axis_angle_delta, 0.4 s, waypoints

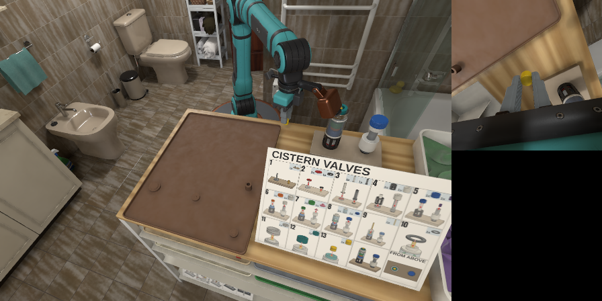R 693 47 166, 0 0 -100, -68 73 0, 18. Base. Camera 1304 -191 737, -67 2 -74, 15 98 -11

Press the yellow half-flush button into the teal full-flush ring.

position: 2.3 11.6 6.9; rotation: 0.12 -0.08 -0.99 2.6; gripper: 0.9
base: 0.0 0.0 0.0
